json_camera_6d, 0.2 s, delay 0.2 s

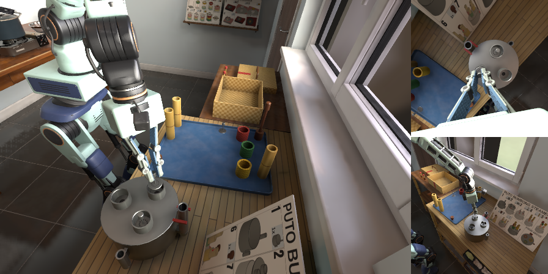R -125 79 475, 9 84 53, -74 41 -53, 12. Base. Camera 586, 6 -75 -66
{"arm": {"position": [-0.125, 0.079, 0.475], "rotation": [0.669, 0.347, -0.657, -0.738, 0.412, -0.534], "gripper": 0.012}, "base": [0.000, 0.000, 0.000]}

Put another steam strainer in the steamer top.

{"arm": {"position": [-0.125, 0.090, 0.486], "rotation": [0.669, 0.347, -0.657, -0.738, 0.413, -0.534], "gripper": 0.000}, "base": [0.000, 0.000, 0.000]}
